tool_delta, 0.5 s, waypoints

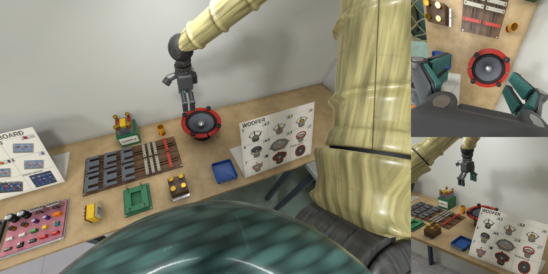R -83 511 599, 0 100 0, -23 0 97, 112. Base. Head -19 52. Camera 846, 0 79 62, 100 0 0

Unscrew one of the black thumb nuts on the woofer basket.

R496497639500500500500 B500500500
